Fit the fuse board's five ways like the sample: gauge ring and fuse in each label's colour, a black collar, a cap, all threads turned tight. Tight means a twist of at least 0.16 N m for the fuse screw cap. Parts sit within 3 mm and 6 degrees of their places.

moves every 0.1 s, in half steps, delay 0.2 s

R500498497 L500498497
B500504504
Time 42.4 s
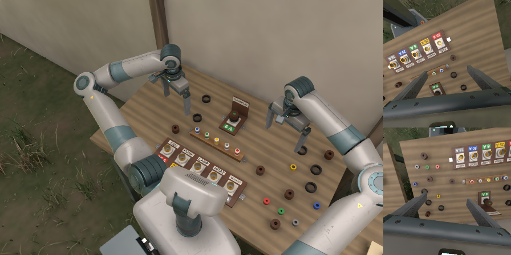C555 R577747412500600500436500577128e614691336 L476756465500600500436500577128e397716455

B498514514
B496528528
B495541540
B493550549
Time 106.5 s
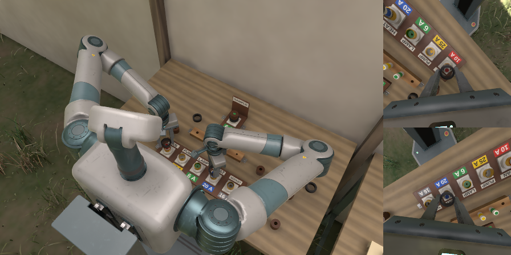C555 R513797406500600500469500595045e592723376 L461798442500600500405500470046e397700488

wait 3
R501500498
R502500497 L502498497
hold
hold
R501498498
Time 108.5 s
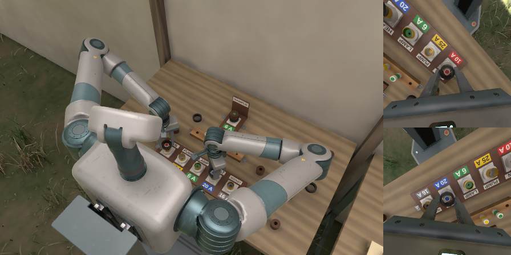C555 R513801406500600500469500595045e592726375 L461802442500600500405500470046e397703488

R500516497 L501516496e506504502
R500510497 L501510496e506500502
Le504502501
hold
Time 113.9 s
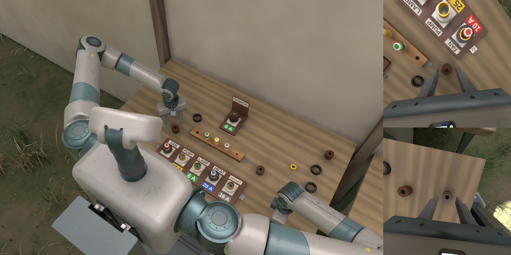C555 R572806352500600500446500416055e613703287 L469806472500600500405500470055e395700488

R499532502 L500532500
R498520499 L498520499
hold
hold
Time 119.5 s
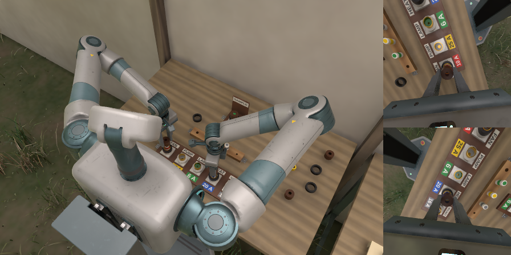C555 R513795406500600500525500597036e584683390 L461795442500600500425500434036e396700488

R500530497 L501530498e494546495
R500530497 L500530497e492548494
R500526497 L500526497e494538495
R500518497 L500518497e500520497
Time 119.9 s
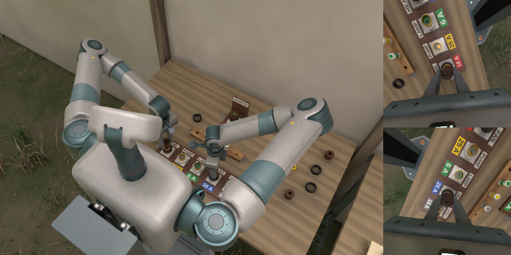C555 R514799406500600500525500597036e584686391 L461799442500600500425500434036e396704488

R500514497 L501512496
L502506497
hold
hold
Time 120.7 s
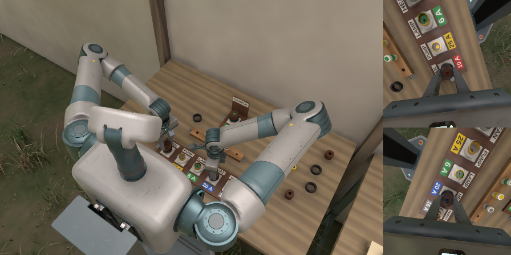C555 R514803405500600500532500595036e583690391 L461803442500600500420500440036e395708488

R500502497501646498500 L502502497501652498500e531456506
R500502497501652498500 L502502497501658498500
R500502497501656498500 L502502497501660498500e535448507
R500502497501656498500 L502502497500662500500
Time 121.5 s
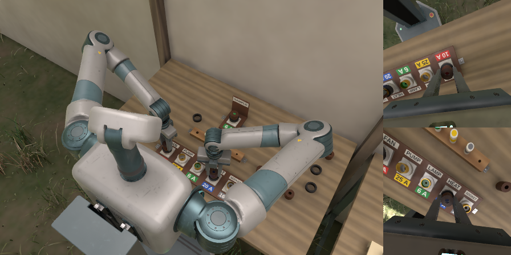C555 R513803405500600500596500473036e590706384 L461803442500600500441500580036e404695489

R500502497500656500500 L502502494498662499500e561438494
R501502498500656500500 L502502494498662499500
R501502498500654500500 L502502494498660499500
R501502498500650500500 L502502494498658499500
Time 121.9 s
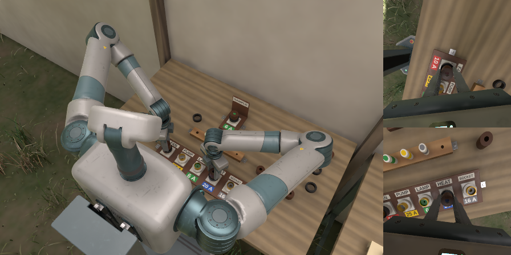C555 R513803405500600500553500415036e591715380 L461803442500600500513500599036e411686489

R501502498500650500500 L502502494500656500500e545466492
R501502498500648500500 L502502494500654500500e522484497
R501502498500648500500 L502502494500654500500e510496500
R501502498500648500500 L501502496500654500500e504502501
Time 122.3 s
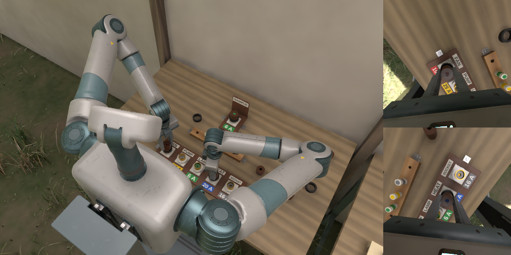C555 R513803406500600500475500403036e592725376 L461803443500600500583500555036e420677487

R501502498500648500500 L501502496498654499500e503502500
R500502497500650500500 L501502496498654499500e503502500
R500502497500650500500e491554475 L501502496498654499500e503502500
R501502496500648500500 L501502496498656499500e503502500
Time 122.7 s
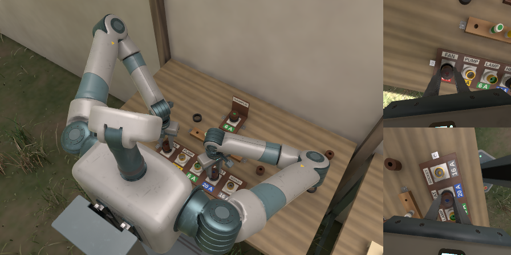C555 R513803406500600500413500450036e591734373 L461803443500600500597500476036e421677487

R501502496500648500500 L501502496498656499500e500506500
R501502496500648500500 L501502496498654499500e503502500
R501502496500648500500 L501502496498654499500e503502500
R500502497500648500500 L501502496498654499500e503502500
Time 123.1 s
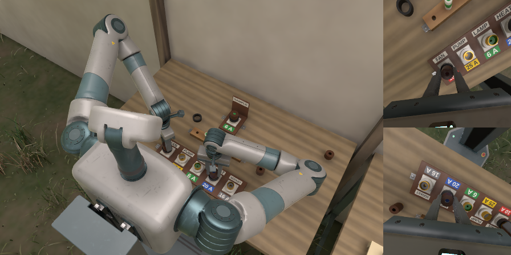C555 R513803406500600500407500537036e589742369 L461803442500600500538500408036e421677487

R500502497500650500500 L501500496498648499500e500502500
R500502497500652500500 L501500496498632499500e501504498
R500500497500646500500 L501500496498606499500e497502500
R500500497500630500500 L501500496498568499500
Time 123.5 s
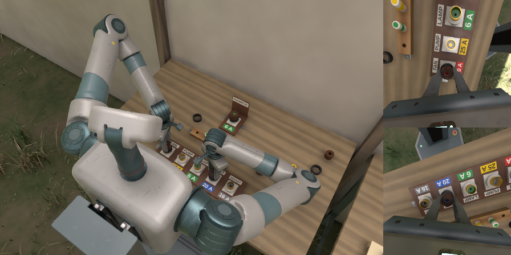C555 R514803406500600500462500592036e586751365 L461803442500600501459500409036e421677487

R500500497500604500500
R500500497502566501500
hold
hold
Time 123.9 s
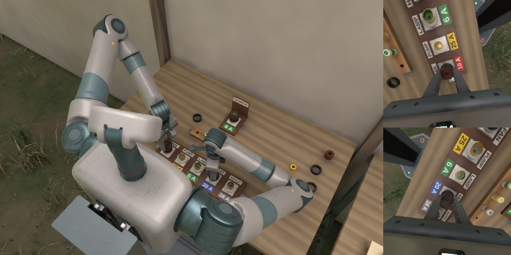C555 R514804406500600500528500596036e581760361 L461804442500600500429500430036e421677487

hold
R498500499500502500500
hold
hold
R498500499500500500510 L501500496500500500510
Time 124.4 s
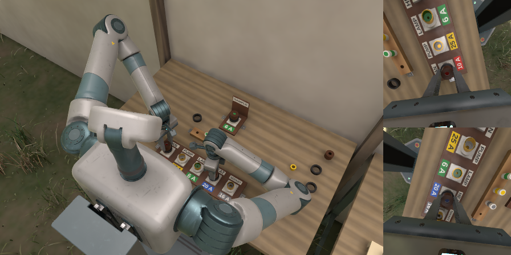C555 R514804405500600500537500593036e580762360 L461804442500600500428500430036e421677487

hold
R500500497
hold
R500498497502488501500 L500498497500488500500
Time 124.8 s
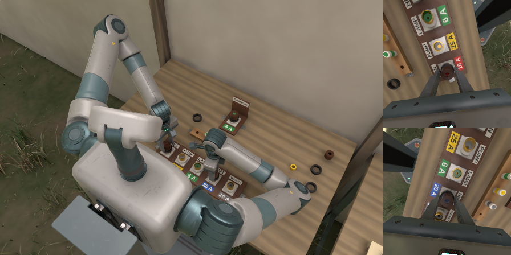C555 R513804406500600500537500593046e579763360 L461804442500600500428500431046e421677487

R500498497502458501500 L500498497500458500500e463534509
R500498500500424500500e538440522 L500500497500424500500e415586515
R500498500500394500500e545420533 L497500498500394500500e388618514
R500498500500378500500 L494500501500378500500
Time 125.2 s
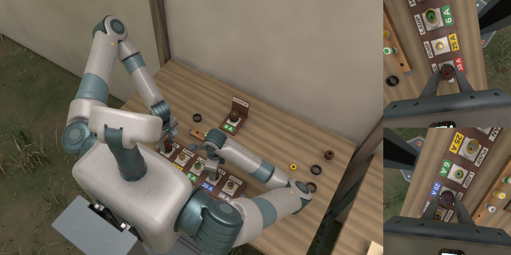C555 R514804405500600500526500596046e580762360 L462804442500600500436500423046e420678487

R500500497500364500500 L494498501500364500500
R500498497500356500500e527432527 L497498500500356500500
R501498496499350502500 L500498497500348500500
R500498497499346502500 L501498498500346500500
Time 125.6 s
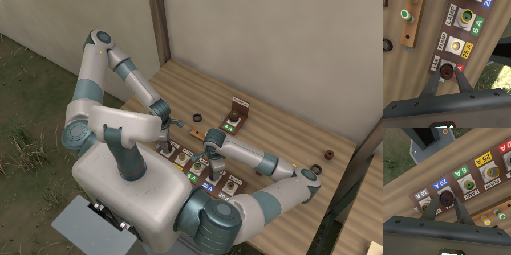C555 R513804406500600501461500592046e586750365 L461804442500600500497500400046e405694489

R500500497500346500500 L500500497502346501500
R498498499500346500500 L500500497502346501500
R498498499500352500500e512438527 L500500497500352500500
R500498497500356500500 L500498497500356500500
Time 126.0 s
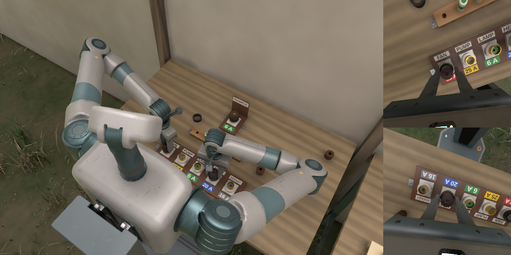C555 R513804406500600500406500533046e590740369 L461804442500600500572500431046e399703488

R500498497500358500500e506456518 L500498497500358500500
R501498496500354500500 L500498497500354500500
R500498497500350500500 L500498497500350500500
R500498497500346500500 L500498497502346501500
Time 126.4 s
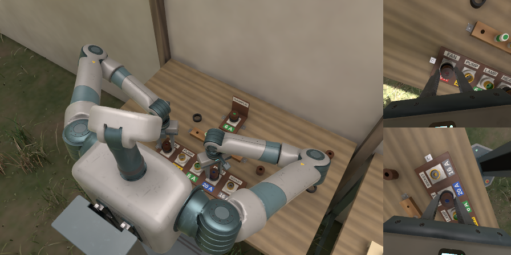C555 R513804406500600500410500456046e591732373 L461804442500600499600500503046e394710487

R500498497500346500500 L500498497502344501500e486538492
R500498497500344500500 L501500498500344500500
R501498496500344500500 L501500498500346500500
R501498496500344500500 L501498498500346500500e487532490
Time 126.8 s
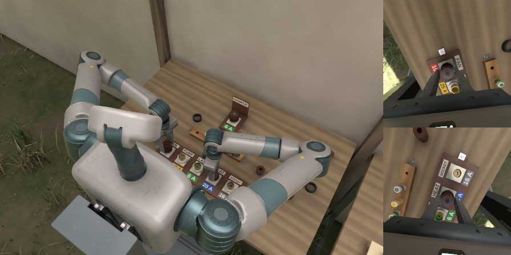C555 R513804406500600500472500404046e592724376 L461804442500600500565500576046e391716486

R502498497500346500500 L500498497500346500500
R501498498500346500500 L500498497500344500500
R501498498500346500500e489438527 L500500497500344500500
R500498497500346500500 L500500497500344500500
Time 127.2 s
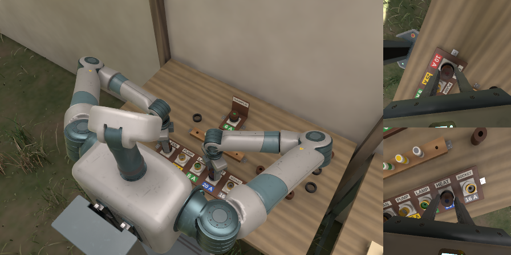C555 R513804405500600500553500415046e591716380 L461804442500600500487500599046e389722484

R500498497500346500500 L500498497500344500500e493534487
R500498497500344500500 L500498497500346500500
R501498498500344500500 L500498497500346500500
R501500498500344500500 L501498498500346500500
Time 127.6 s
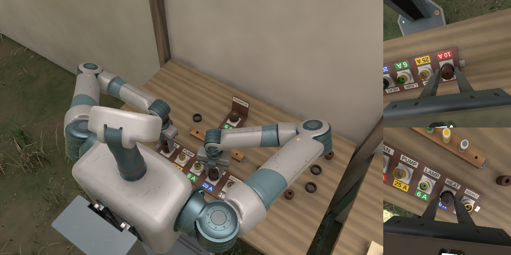C555 R513804406501600500598500483046e589706385 L461804442500600500417500556046e387728482

R500500497499346502500 L501498498500344500500e491534485
R500498497499346502500 L500498497500344500500
R501498498500358500500 L500500497500358500500
R501498498500378500460 L500498497500378500460
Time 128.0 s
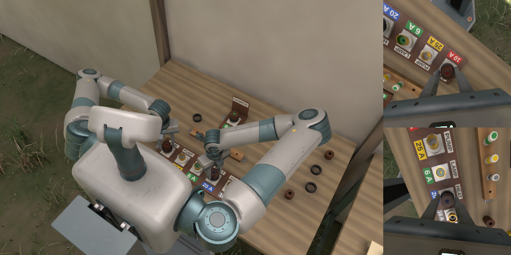C555 R513804406500600500578500562046e586697389 L461804442500600500403500475046e385734479

R500498497500414500460 L500498497500414500460e494536482
R500498497500450500462 L500498497500450500460
L500498497500478500490
L500498497500494500490
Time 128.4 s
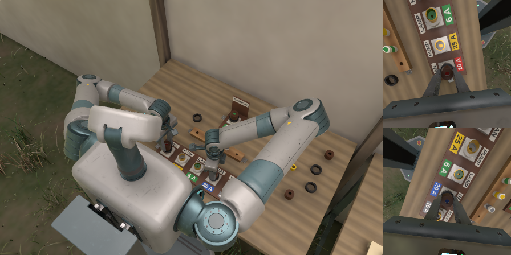C555 R513804406500600500526500596036e582689392 L461804442500600500436500423036e384739477

R500498497500522500500 L500498497500522500490
R500498497500556500500 L500498497500554500500
R500498497500596500500 L500498497500592500500
R500500497500624500500 L500500497500622500500
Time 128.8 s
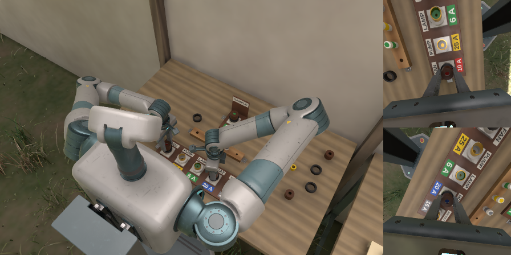C555 R513804406500600500526500597036e582688393 L461804442500600500437500423036e384741476

R500500497500642500500 L500500497500640500500e509464517
R500500497500650500500 L500500497500650500500
R500500497500654500500 L500500497500652500500
R500500497502656501500 L500500497500654500500
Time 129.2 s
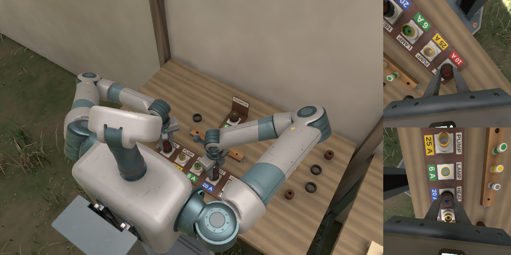C555 R513804406501600500579500561036e585695390 L461804442500600500403500476036e384737477

R500500497502656501500 L500500497500654500500e512464517
R500498497500656500500 L501498496500654500500
R500498497500656500500 L501498496500654500500
R500498497500656500500 L501498496500654500500e513464515
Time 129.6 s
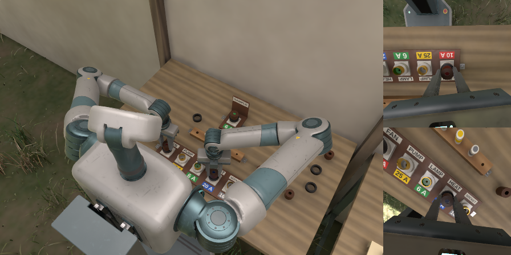C555 R513804406500600500598500481036e589704386 L461804442500600500417500556036e386732480

R500498497500656500500 L501498496500654500500
R500498497500656500500 L501498496498654499500
R500498497500656500500 L501498496498652499500e515458514
R500498497500656500500 L501498496498652499500
